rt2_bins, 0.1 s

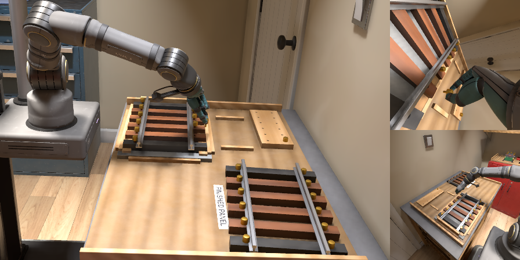R 513 -142 98, 44 -9 -89, 20 98 0, 3, tips 13 28 104, 13 49 105, 6 38 53. Base. Camera 421 -1274 578, 5 91 -41, 100 -3 6

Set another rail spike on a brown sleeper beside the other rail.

0 126 128 124 128 127 129 255 128 128 128 128 128 128 128 128 128 128 128 128
